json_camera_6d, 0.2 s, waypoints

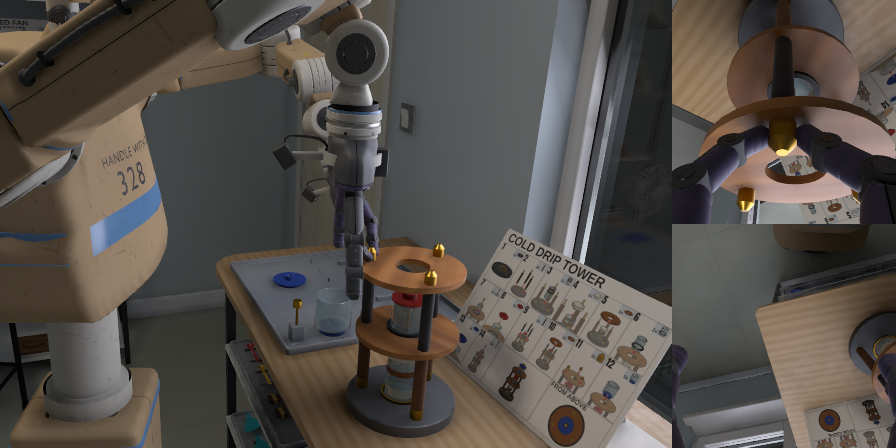R 11 41 732, -5 94 33, -10 -33 94, 126, tips 0 -74 146, 0 74 147. L 59 45 1084, 33 93 13, 39 -27 88, 14, tips 0 15 146, 0 -16 147. Base. Camera 687, 5 -94 -33
{"right": {"position": [0.011, 0.041, 0.732], "rotation": [-0.994, -0.013, -0.109, -0.099, -0.329, 0.939], "gripper": 0.126, "thumb": [0.000, -0.074, 0.146], "index": [0.000, 0.074, 0.147]}, "left": {"position": [0.059, 0.045, 1.084], "rotation": [-0.857, 0.242, 0.455, 0.392, -0.266, 0.881], "gripper": 0.014, "thumb": [0.000, 0.015, 0.146], "index": [0.000, -0.016, 0.147]}, "base": [0.000, 0.000, 0.000]}

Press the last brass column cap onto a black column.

{"right": {"position": [0.012, 0.041, 0.732], "rotation": [-0.994, -0.013, -0.109, -0.099, -0.329, 0.939], "gripper": 0.126, "thumb": [0.000, -0.074, 0.146], "index": [0.000, 0.074, 0.147]}, "left": {"position": [0.059, 0.048, 1.085], "rotation": [-0.858, 0.242, 0.453, 0.393, -0.257, 0.883], "gripper": 0.001, "thumb": [0.000, 0.003, 0.142], "index": [0.000, 0.002, 0.139]}, "base": [0.000, 0.000, 0.000]}
